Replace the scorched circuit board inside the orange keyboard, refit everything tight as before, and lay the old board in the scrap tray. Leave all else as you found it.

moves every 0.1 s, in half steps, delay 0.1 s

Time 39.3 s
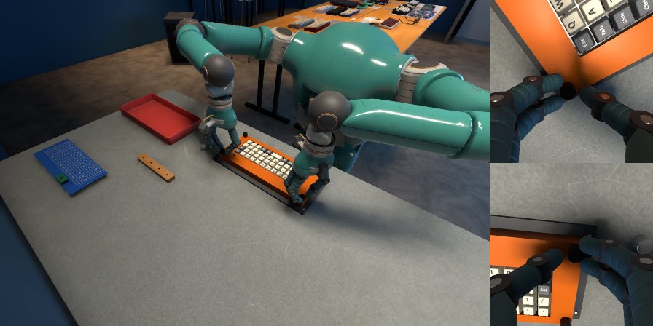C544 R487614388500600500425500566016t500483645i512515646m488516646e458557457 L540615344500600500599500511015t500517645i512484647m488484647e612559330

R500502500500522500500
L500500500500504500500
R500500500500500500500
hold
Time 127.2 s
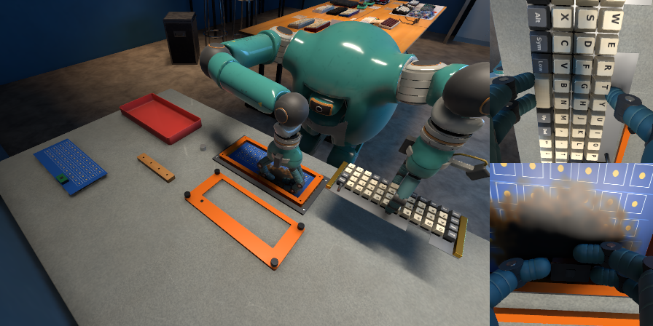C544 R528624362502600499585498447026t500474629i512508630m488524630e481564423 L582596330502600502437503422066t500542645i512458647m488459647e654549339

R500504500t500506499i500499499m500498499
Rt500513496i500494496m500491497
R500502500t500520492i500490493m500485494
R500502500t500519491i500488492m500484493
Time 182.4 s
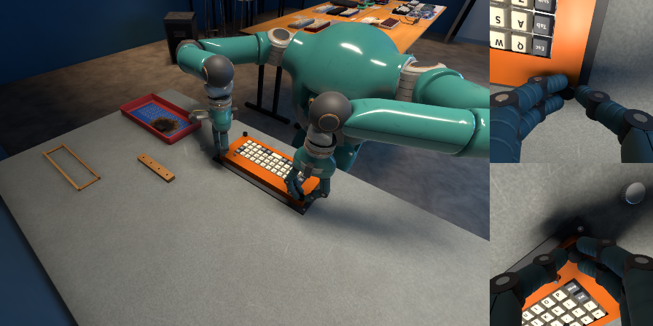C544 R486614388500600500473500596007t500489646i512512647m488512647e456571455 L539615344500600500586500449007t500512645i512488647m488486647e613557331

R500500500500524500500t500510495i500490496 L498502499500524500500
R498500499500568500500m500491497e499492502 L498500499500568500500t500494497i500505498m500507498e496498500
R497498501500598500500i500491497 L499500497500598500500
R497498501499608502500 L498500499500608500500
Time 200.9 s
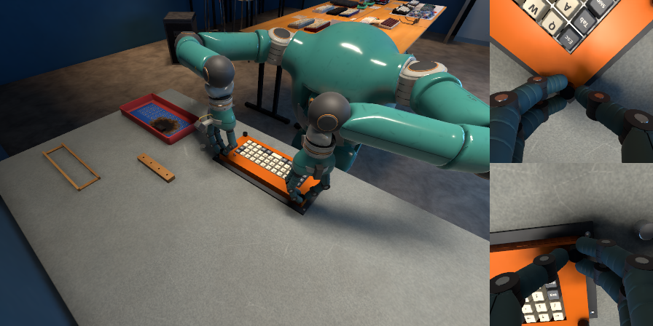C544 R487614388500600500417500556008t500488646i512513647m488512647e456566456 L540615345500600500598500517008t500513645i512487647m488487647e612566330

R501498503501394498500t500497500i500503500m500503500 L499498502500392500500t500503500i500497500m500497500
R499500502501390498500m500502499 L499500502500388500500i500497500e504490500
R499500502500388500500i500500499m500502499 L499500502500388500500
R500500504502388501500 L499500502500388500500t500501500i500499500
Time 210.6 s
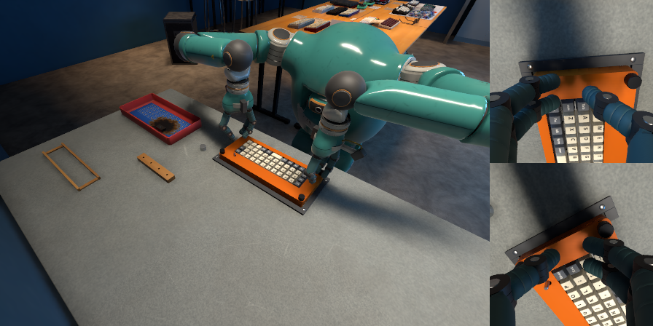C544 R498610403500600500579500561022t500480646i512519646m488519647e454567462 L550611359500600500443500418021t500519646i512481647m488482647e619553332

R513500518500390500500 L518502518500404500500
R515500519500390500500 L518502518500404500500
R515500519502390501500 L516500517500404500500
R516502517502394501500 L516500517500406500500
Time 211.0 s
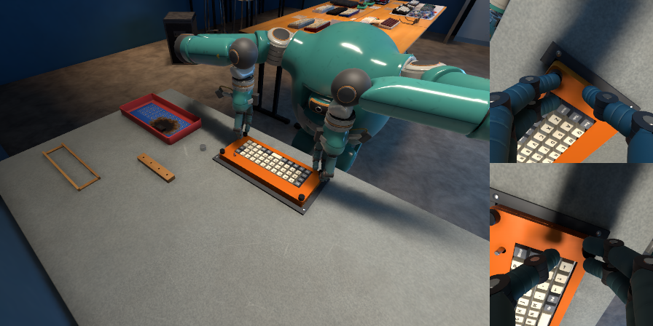C544 R501610407500600500507500600022t500480646i512519646m488519647e453569462 L554612363500600500512500401021t500519646i512481647m488482647e621552332

R513508514501404498500 L512508515501414498500
R510512512501418498500e498508504 L510514512501428498500e502494501
R505520507500442500500 L505520507500450500500
R501522503500466500500 L502520501500470500500
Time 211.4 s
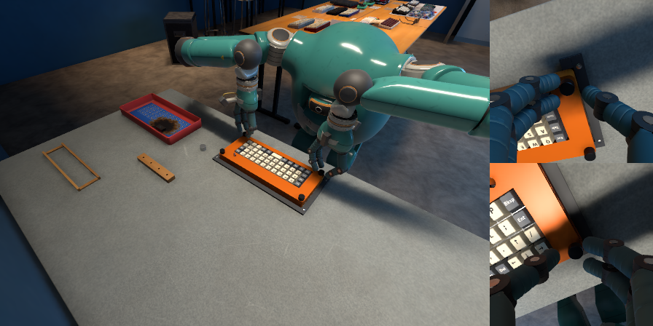C544 R503613409500600500449500586022t500480646i512519646m488519647e453572463 L556614365500600500561500421021t500519646i512481647m488482647e622551332

R500514500 L500514500500488500500
R500504500500496500500
L500502500500500500500
R500502500
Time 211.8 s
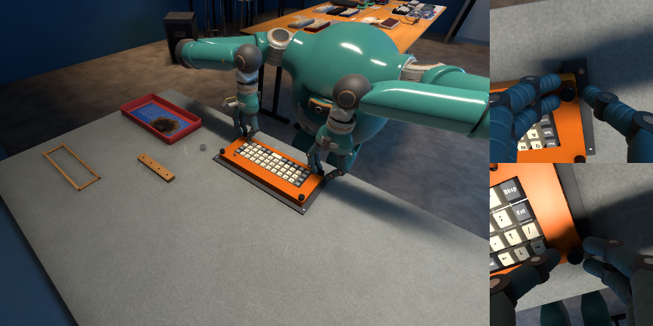C544 R503615409500600500443500582021t500481646i512519646m488519647e453573463 L556616365500600500565500424020t500519646i512482647m488482646e622552332

Lm500499500
Rt500499500
R500504500
hold
Li500499500
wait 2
R500500500t500504500i500496500m500495500 L500498500t500495500i500504500m500504500
R500496500 L500494500
R500494500t500504500i500496500m500495500 Lt500495500i500504500m500504500
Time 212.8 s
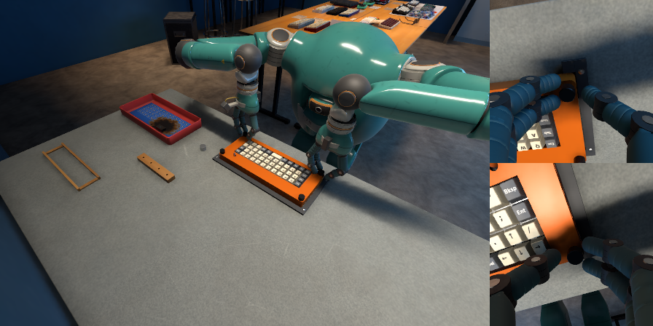C544 R504615409500600500443500582016t500483645i512517646m488516647e453573463 L556615365500600500565500424015t500516646i512484646m488484646e622551332

Rt500504500i500496500m500495500 Lt500495500i500505500m500504500
Rt500504500i500496500m500495500 Lt500495500m500504500
Rt500504500i500496500m500495500 Lt500495500i500505500m500504500
Rt500504500i500495500m500500499 Lt500499500i500501500m500501500
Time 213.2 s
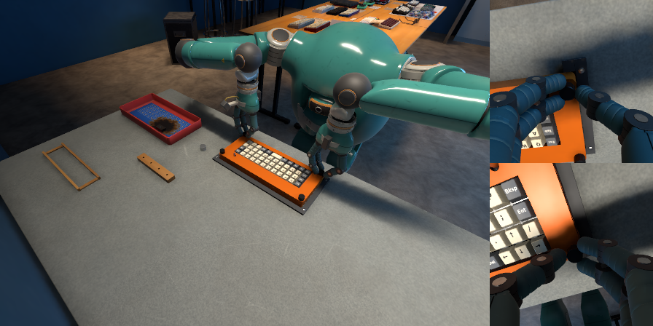C544 R504614410500600500443500582008t500487645i512513647m488512647e453572463 L556615365500600500565500424007t500512646i512488647m488487647e622551332

Rt500502499i500498499m500497499 Lt500496498i500503499m500503499
Rt500505497i500496498m500494497 L501500498t500492495i500506497m500506497
Rt500506496i500495497m500493497 Lt500489494i500508496m500508496
R501500498500508500500t500506497 L500500500500508500500
R499500497500550500500t500506498m500494498 L498498499500548500500t500490496i500508497m500508497
R496500498500594500500 L496498498500592500500
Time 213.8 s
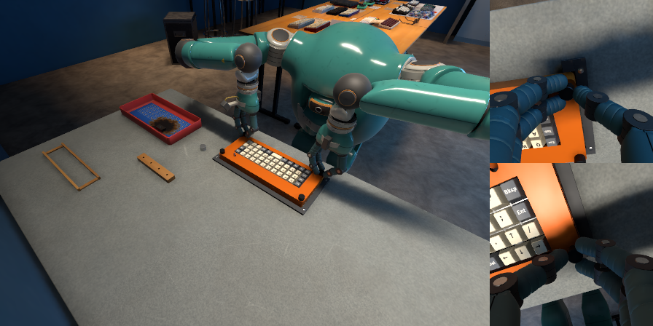C544 R504614409500600500450500587006t500489644i512512646m488511646e453572463 L556615365500600500559500420005t500510645i512488646m488488646e622552332

R496500498500612500500t500507498i500494498m500493498 L496498498500612500500e496506498
R496500498499616502500t500508497 L496498500500616500500
R497500501497618501500t500509496i500493497m500492497e499484506 L496498500500618500500
R497500501497616501500i500492497 L497498501502616501500e498506499
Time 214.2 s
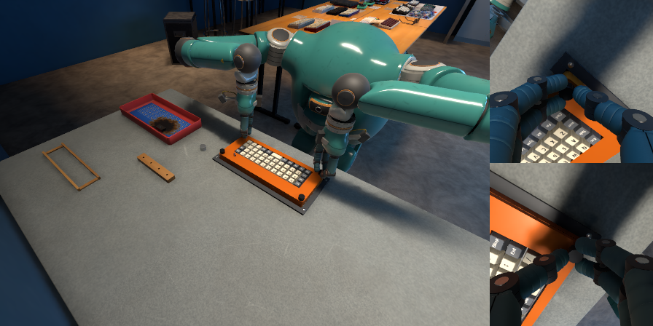C544 R503614409500600500521500598005t500489645i512512646m488511646e453571463 L555615365500600500491500400005t500510645i512488646m488488646e621554332

R496500503500616500500 L496498503502616501500
R498500504500618500500 L498500504500616500500
R498500504498616499500 L498500504500616500500e494506499
R499500502498616499500 L500498504500616500500
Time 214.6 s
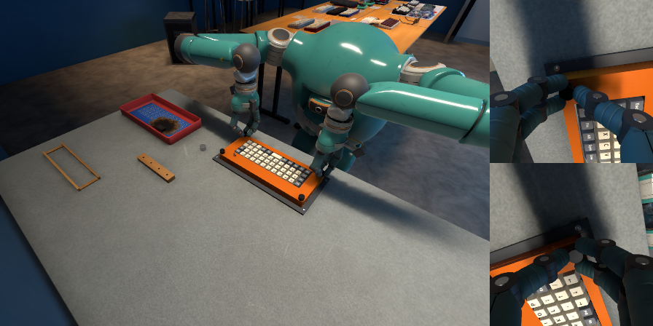C544 R502614410500600500593500536005t500489645i512512646m488510646e453568465 L555615366500600500412500453005t500510645i512489646m488488646e620556331

R501500503500618500500t500507497i500494498m500494498e501484503 L500498504500616500500
R501500503499618502500t500508497i500493498m500493498 L500500504502616501500
R501498503499616502500t500507497i500494498m500494498 L503498504502616501500
R501500503498618499500t500506498i500496499m500495499 L503498504500618500500e501506498
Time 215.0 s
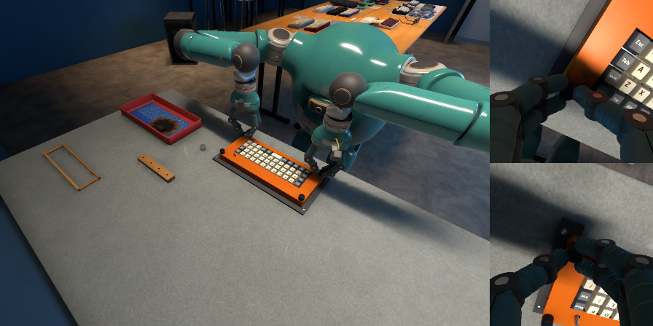C544 R502614410500600500587500450005t500489645i512511646m488510646e453566466 L554615367500600500408500538005t500510645i512489646m488488646e619559331

R504500502498618499500t500507497i500495498m500494498 L503500504500618500500
R504500502499618502500t500508497i500494498 L504498502500618500500
R504500500500616500500t500510496i500493498m500493497e500488500 L504498500500616500500e504506497
R503500499498618499500 L504500500502616501500
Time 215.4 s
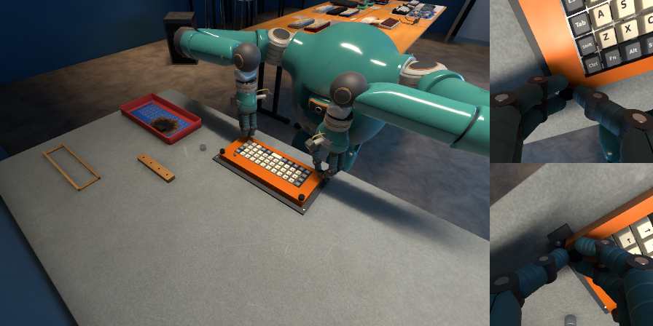C544 R503614411500600500516500401005t500489645i512511646m488510647e453564466 L555615367500600500472500596005t500510645i512489646m488488646e619561330

R503500499498618499500 L504500500502616501500
R503500499500616500500i500494497e501486498 L504498497500616500500e504506497
R504500497500616500500 L504498497500616500500
R502500496499616502500 L504500497500614500500
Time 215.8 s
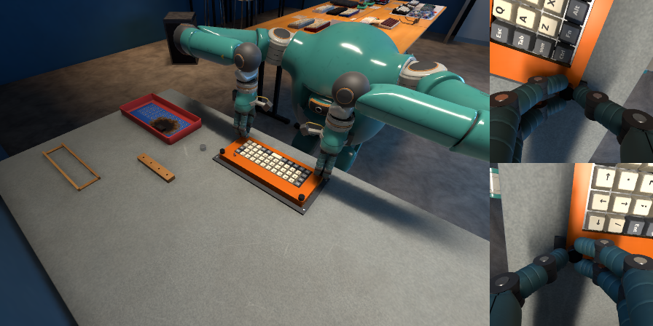C544 R503614411500600500433500426005t500489645i512511646m488510646e453561466 L556615367500600500556500583005t500510645i512489646m488488646e620563330

R502500496499618502500 L502500496500616500500e503504499
R502500496497618501500 L502498496500618500500
R500500496498618499500e501488503 L500498496500618500500
R500500496498610499500 L500500496500608500500
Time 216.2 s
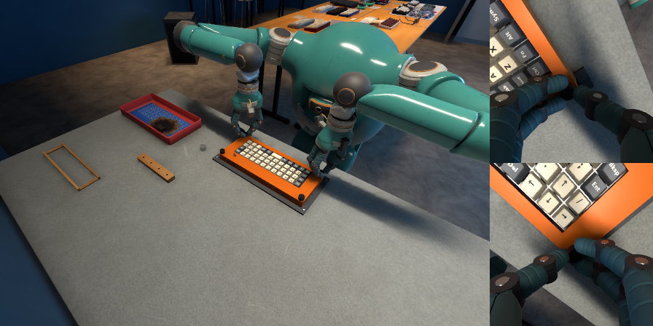C544 R504615410500600500400500504005t500489645i512511646m488510646e454559466 L557615366500600500600500510005t500510645i512489646m488488646e620565330

R499500497500568500500 L499498497500568500500
R498500499500524500500
Rt500506497i500496498m500495498
Ri500495498 L500498500500500500500
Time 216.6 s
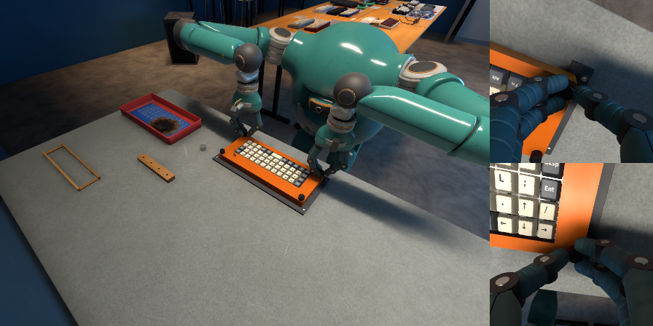C544 R504615410500600500411500545005t500489645i512511646m488510646e454558466 L557615366500600500595500469005t500510645i512489646m488488646e620566330

Rt500508496i500494498m500494497
Rt500506497i500495498m500495498 Lt500493497i500506498m500506498
R500498500500496500500t500502499i500499499m500498499 L500498500500494500500t500498499i500502499m500502499
R500498500500484500500t500499500i500501500m500501500 L500496500500484500500t500501500i500499500m500499500
R500496500500444500500t500498500i500503500m500503500 L499496502500446500500t500502500i500498500m500498500e502486501
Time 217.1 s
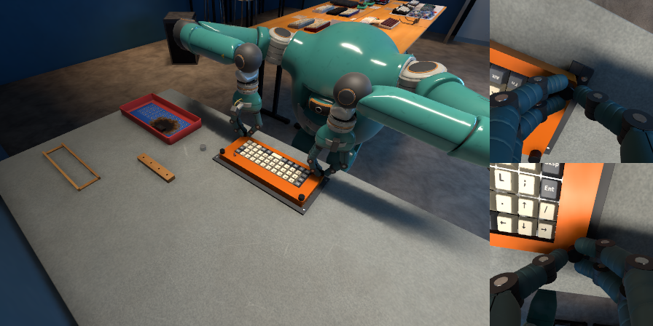C544 R504614410500600500408500540007t500488645i512512646m488510646e454559466 L557615366500600500597500474007t500511645i512488646m488487646e620566330

R499496502500404500500t500497500i500503500m500504500 L499496502500406500500t500503500i500496500m500497500
R499498502500388500500i500503500 L501498503500388500500
R501502503502386501500t500498500i500501500m500502500 L500502504500384500500t500502500m500499500
R501500503502384501500m500502500e500506500 L498500504500384500500m500501500e500488500
